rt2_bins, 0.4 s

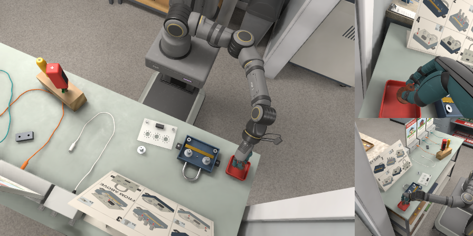R 466 441 70, 18 33 -93, 88 -47 0, 9, tips 13 24 104, 17 47 105, 3 45 105. Base. Camera 779 216 990, -39 -7 -92, -39 92 9

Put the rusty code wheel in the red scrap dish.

0 128 128 113 128 128 128 255 128 128 128 128 128 128 128 128 128 128 128 128
